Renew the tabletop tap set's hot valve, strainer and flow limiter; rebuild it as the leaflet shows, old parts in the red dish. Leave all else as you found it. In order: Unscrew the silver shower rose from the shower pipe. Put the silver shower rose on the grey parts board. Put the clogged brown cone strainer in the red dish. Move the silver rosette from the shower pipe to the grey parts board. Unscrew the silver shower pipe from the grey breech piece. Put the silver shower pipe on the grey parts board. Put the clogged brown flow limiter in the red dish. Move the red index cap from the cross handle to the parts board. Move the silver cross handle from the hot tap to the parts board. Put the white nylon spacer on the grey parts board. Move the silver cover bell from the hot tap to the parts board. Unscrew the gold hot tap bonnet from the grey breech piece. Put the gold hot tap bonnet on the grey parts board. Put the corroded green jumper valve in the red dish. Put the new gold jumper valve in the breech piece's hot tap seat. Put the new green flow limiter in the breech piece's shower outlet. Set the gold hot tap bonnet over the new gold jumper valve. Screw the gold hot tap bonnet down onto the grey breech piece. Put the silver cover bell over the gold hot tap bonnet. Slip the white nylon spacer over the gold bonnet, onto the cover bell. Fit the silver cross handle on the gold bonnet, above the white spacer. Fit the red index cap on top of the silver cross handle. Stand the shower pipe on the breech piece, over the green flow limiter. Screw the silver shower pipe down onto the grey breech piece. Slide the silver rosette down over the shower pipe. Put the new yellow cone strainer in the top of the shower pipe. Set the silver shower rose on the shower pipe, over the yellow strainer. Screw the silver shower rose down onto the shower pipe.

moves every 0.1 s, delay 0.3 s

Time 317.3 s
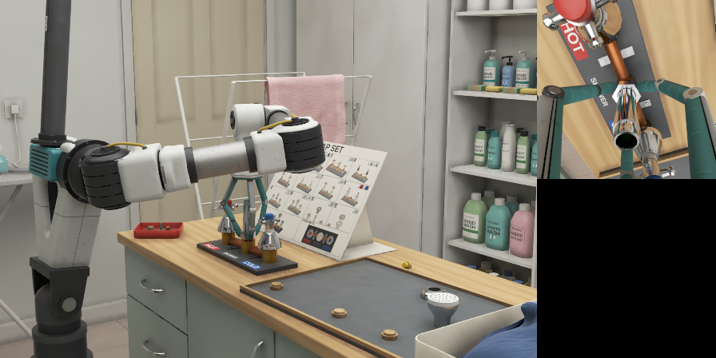C510 R488620719500600500596500470029t500479698i518511699m482511699e515552635

R499499500500580500500
R499499500500581500500e498491499
R499499500500581500500
R498499500500581500500
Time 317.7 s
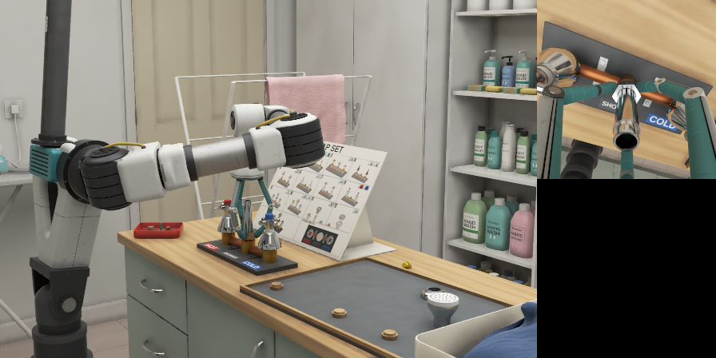C510 R488620719500600500529500404029t500480698i518511699m482512699e514549635

R498499500500580500500
R498499500500580500500e498490497
R498499500500580500500
R498499500500581500500
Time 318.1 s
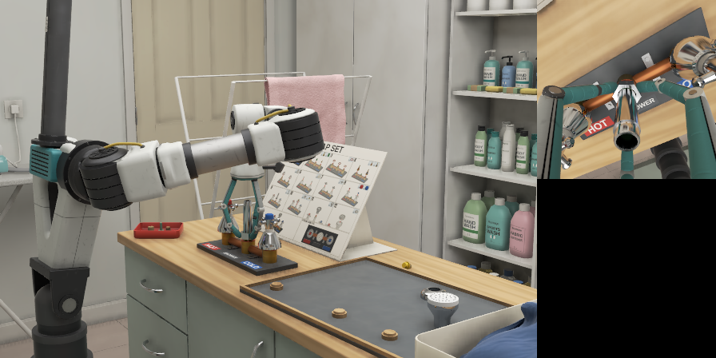C510 R488620719500600500446500416029t500480698i518511699m482512699e514546634

R498499500500581500500m529483487
R498499500500581500500e497489498
R498499501500579500500
R498499501500571500500
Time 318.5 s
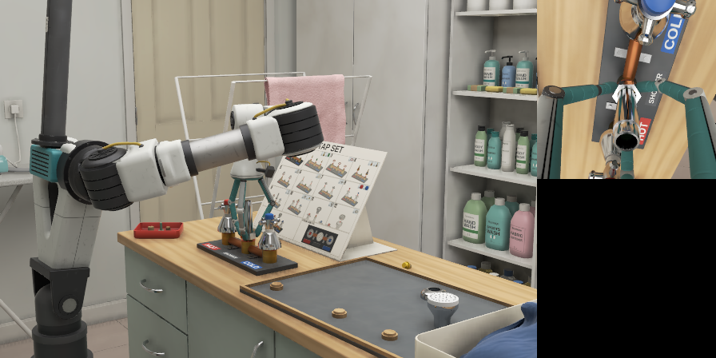C510 R488620719500600500401500486029t500480698i518511699m482512699e513543634

R499499501500560500500t500515495i476489491m523488491
R499499501500541500500t500505499i492496498m508496498
Rt500499500i501500500m499500500
Rt500499500i501501500m499501500
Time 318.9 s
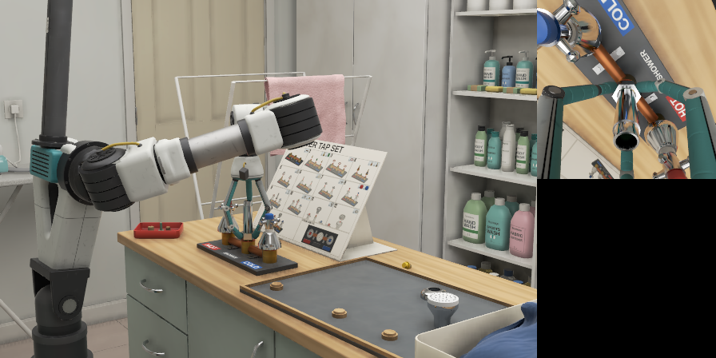C510 R488620719500600500422500563029t500479698i518511699m482511699e512539634

Rt500499500i501502500m498501500
Rt500499500m498501500
Rt500495500i505503500m495502500
Rt500493500m495502500
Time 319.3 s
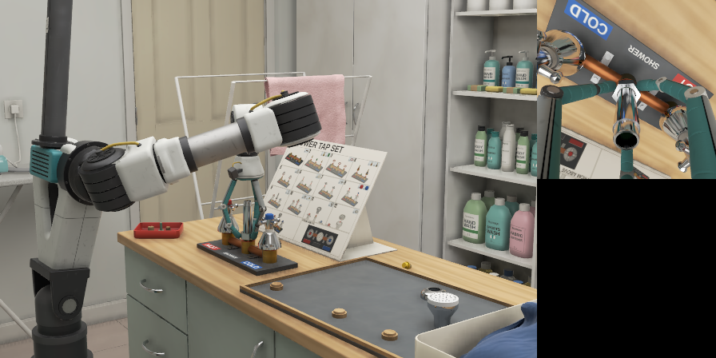C510 R488620719500600500442500581034t500477699i521512699m481512699e512538634

Rt500495500
R498499500500496500500m498501500
R498499500500478500500t500500501
R498499500500457500500e502506498
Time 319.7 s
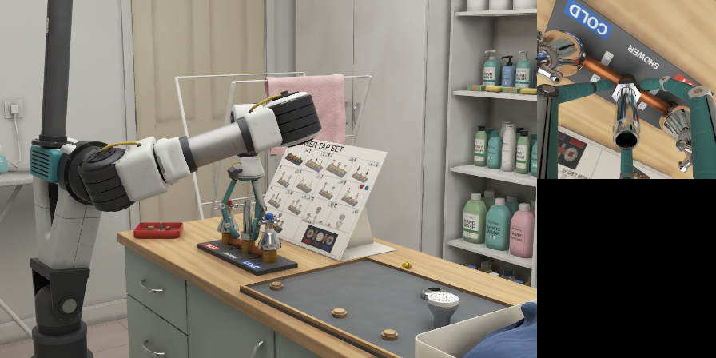C510 R488620719500600500442500582045t500471699i525515700m476514699e512538634

R499499500500438500500
R499499500500428500500
R499499500500422500500
R499500500500420500500e504514497
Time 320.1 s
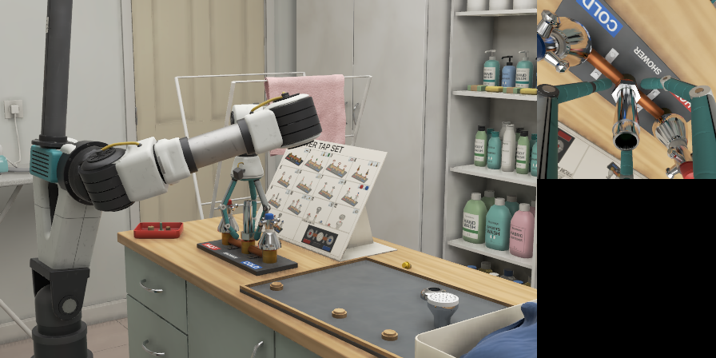C510 R488621719500600500423500564047t500470700i525515700m475515699e512539634

R498499500500419500500
R498499500500419500500
R498499500500419500500e502509500
R499499501500419500500
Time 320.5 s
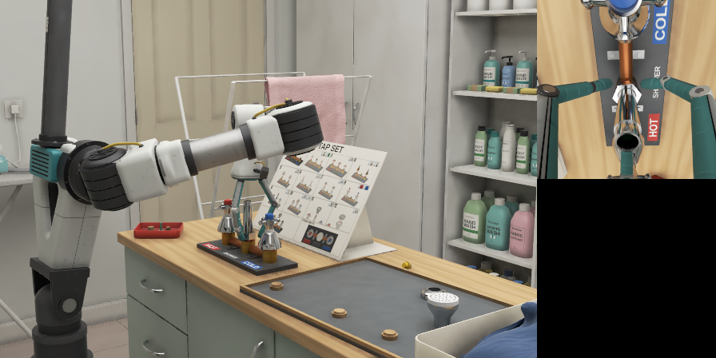C510 R488621719500600500401500487047t500470700i525515700m475515699e513542634

R499499500501419500500
R498499500501419500500
R499499500501419500500
R499499500500419500500e502509499
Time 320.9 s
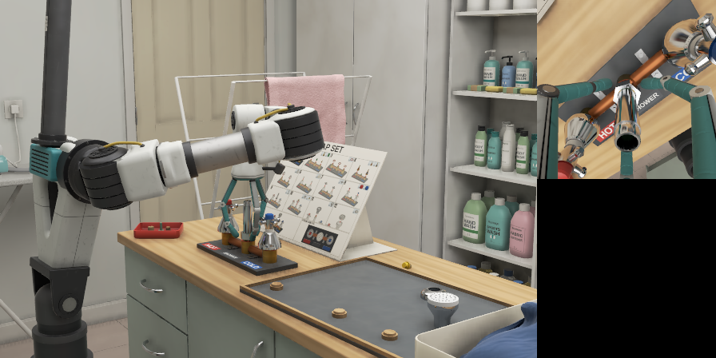C510 R488621719500600500446499416047t500470700i525515700m475515699e514545635

R498499500500419499500
R498499500500419499500
R498499501500419500500
R498499501500419500500e501507500
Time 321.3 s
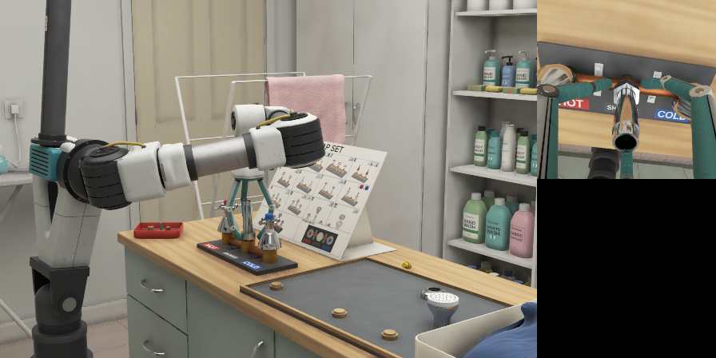C510 R488621719499600500519500402047t500470700i525515700m475515699e514549634

R499499501500419500500
R499498500500419500500
R498499500500419500500
R499499500500419500500e501507499
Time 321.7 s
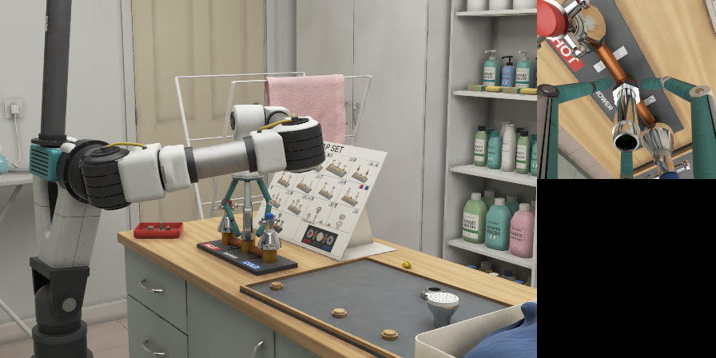C510 R488621719500600500592500461047t500470700i525515700m475515699e515551635

R499499500500419500500
R499499500500422500500t500504500i498498500m502499500
R498499500500437500500t500506500i496497500m504497500
R498499500500455500500t500506500
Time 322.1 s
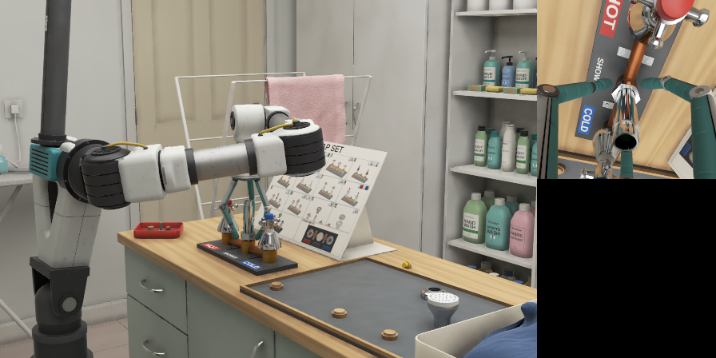C510 R488621719500600500589500545047t500470700i525515700m475515699e515553635

R498499500500475500500t500506500i496498500m504498500
R498499500500488500500t500506500i496498500m504498500
Rt500501499i496498500m504498500
Rt500500499i496498500m499500500
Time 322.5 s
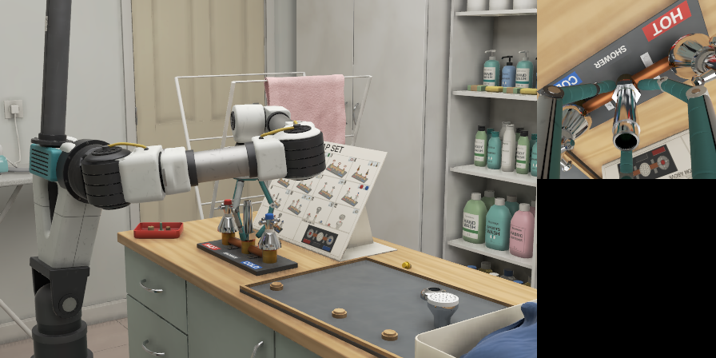C510 R488621719500600500543500590036t500476700i522512699m478513699e515555635

Rt500510497i490494497m510494497
Rt500520494i480488492m520488492
R499499500500502500500t500520494i480488492m521488492
R499499501500515500500
R499498501500531500500t500518495e500496497
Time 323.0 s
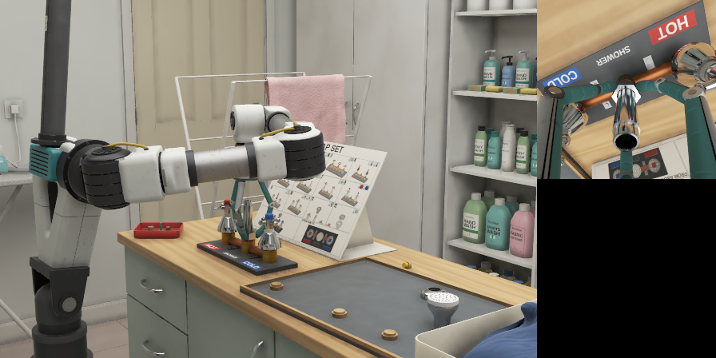C510 R488621719500600500537500593031t500479699i519511700m480511699e515556635

R499499501500550499500m519488493
R499499501500565499500i480489492
R499499501500574499500t500520494i477487491m521486492
R499499501500578500500t500523492i474486489m524484490e499493498
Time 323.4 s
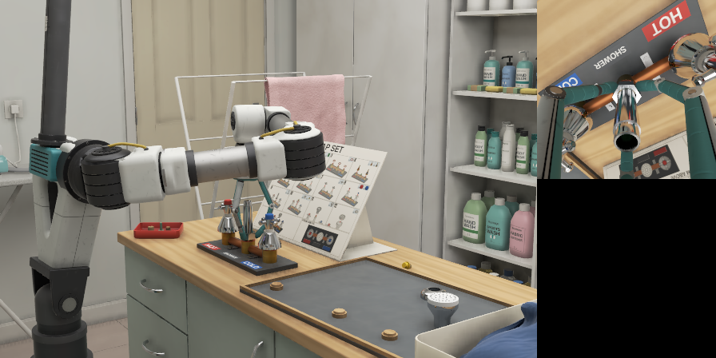C510 R488621719500600500553500585029t500479699i519510699m482511699e515555635

R499499500500580500500t500525491i471484487m527483488
R499498500500580500500
R499498500500581500500t500524492
R499498500500581500500e499493497
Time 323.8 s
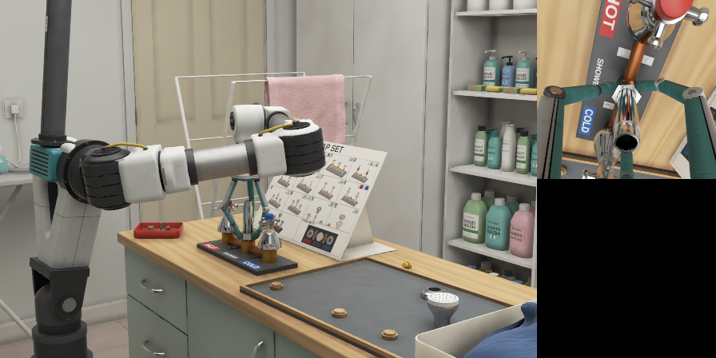C510 R488621719500600500597500524029t500480699i518510699m481511699e515553635

R499498500500581500500
R499498500500580500500
R499499500500580500500
R499498500500580500500e499493497
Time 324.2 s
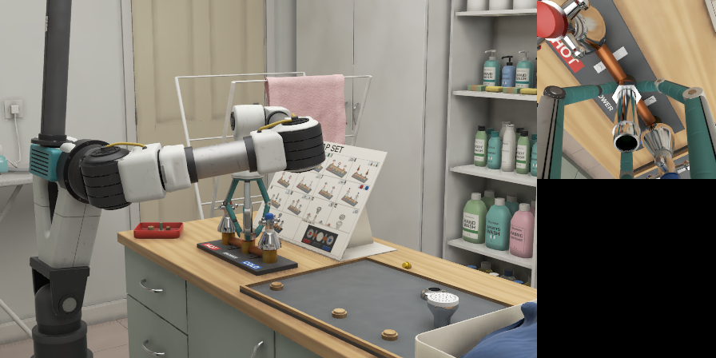C510 R488621719500600500581500441029t500480699i518510699m481511699e515551635

R498498500500581500500
R498498500499581500500e498489499
R498498500499581500500
R498498500500580500500
